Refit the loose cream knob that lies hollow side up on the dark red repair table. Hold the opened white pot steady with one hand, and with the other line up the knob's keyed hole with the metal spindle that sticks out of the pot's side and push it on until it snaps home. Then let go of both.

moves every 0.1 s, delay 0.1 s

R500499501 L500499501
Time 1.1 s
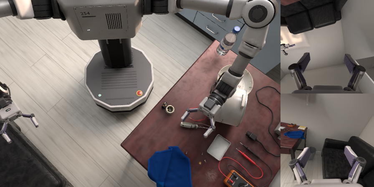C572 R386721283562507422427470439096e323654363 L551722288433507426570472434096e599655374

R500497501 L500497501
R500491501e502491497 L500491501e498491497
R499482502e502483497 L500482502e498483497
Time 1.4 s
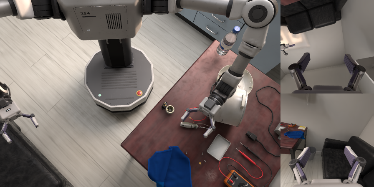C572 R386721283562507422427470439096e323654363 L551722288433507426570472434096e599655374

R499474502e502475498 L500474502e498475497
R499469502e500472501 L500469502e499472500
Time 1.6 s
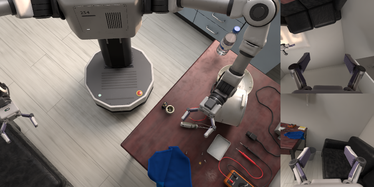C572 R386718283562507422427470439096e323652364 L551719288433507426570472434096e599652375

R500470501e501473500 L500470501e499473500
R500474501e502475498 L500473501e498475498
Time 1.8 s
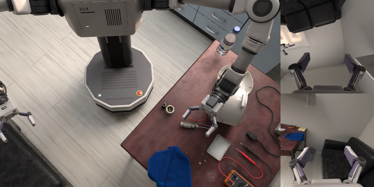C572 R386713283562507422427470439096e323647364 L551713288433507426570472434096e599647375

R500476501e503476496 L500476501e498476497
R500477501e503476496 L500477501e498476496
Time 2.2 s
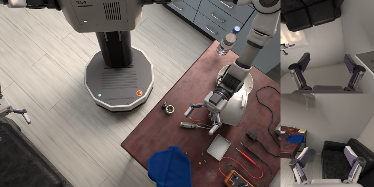C572 R386703283562507422427470439096e323638365 L551704288433507426570472434096e600638376

R499481502e504477492 L500481502e497478492
R499489502e505484491 L500489502e496486492
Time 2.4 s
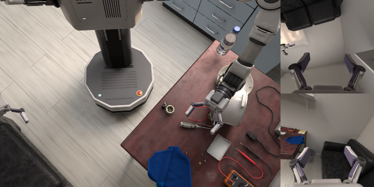C572 R386699283562507422427470439096e323633365 L551699288433507426570472434096e600634376

hold
hold
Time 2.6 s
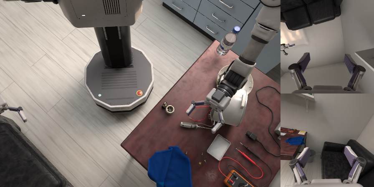C572 R386696283562507422427470439096e323629363 L551697288433507426570472434096e599630374

R500499501
hold
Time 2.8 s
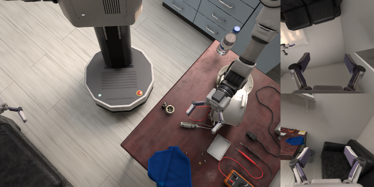C572 R386696283562508422427470439096e323629363 L551697288433507426570472434096e599630374

hold
L499501501500501498500
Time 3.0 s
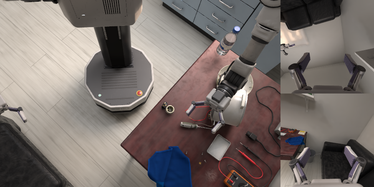C572 R386696283562507422427470439096e323629363 L551697288433507426570472434096e599630374

L498503501501502496497
L496507502502503492500
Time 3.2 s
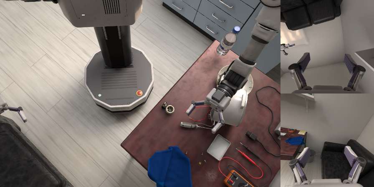C572 R386696283562507422427470439096e323629363 L551697288433508426570472434096e599630374

L495510504503505488496
L494514505504506484500
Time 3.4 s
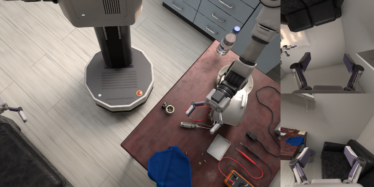C572 R386696283562507422427470439096e323629363 L550698288432511428567470432093e599629374

L493517506505507482500
L493518506506508481500
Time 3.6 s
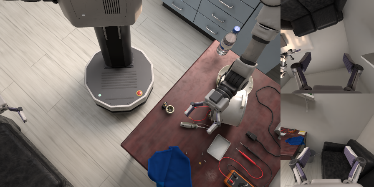C572 R386696283562507422427470439096e323629363 L549701289431519431561465429091e598628374

L494519506506508480497
L494518506505508480500
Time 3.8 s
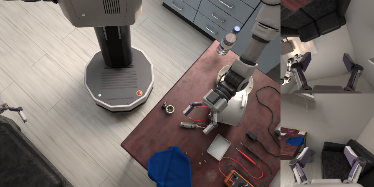C572 R386696283562507422427470439096e323629363 L547705290430530435553461425091e597626373

L494518507505507480500
L495518508505507480500
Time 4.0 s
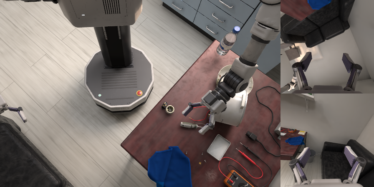C572 R386696283562507422427470439096e323629363 L546709290432541440544457421088e595624371

L496518508506507480497
L496517508506507480500
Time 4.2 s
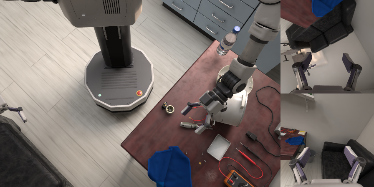C572 R386696283562507422427470439096e323629363 L545712292435552444534455418088e592621369

L496517508505507480500
L496517508505507480500
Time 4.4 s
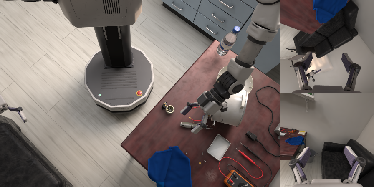C572 R386696283562507422427470439096e323629363 L545716293440562449524454415085e589619367

L496518509505507480497
L497517509505507480500
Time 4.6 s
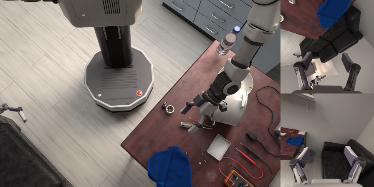C572 R386696283562507422427470439096e323629363 L544719294446571454514454412085e584616364

L497517510505508479500
L497517511504507480500
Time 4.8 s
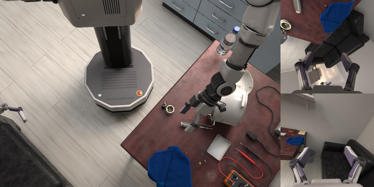C572 R386696283562507422427470439096e323629363 L543723296454579459504456410082e580614361

L497517511504507480496
L497517512504507480500
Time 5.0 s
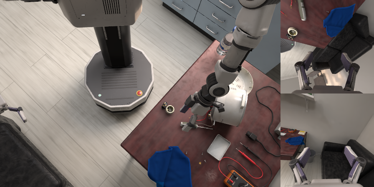C572 R386696283562507422427470439096e323629363 L543726297463585463494458409082e574612357

L497516512504508479500
L497517514503508479500
